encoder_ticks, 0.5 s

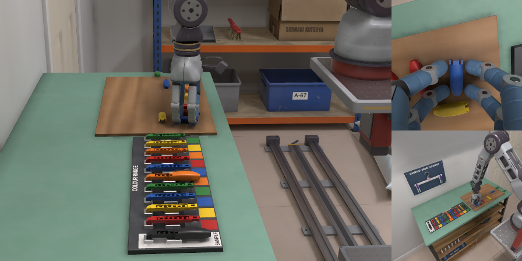R joints -8 38 126 0 17 -71, 705 62 23, 0 0 -100, 20 98 0, 21, tips 19 -18 147, 18 18 146, -18 18 147, -18 -18 147. Torso joints 434. Base. Camera 798 1325 511, -8 -92 -38, -100 8 2
1955,2480,3476,2052,2236,1241,21,19,-18,147,18,18,146,-18,18,147,-18,-18,147,434,0,0,2048

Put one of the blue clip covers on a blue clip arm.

1956,2483,3475,2053,2233,1240,0,19,-13,147,18,14,146,-18,13,147,-18,-13,147,434,0,0,2048
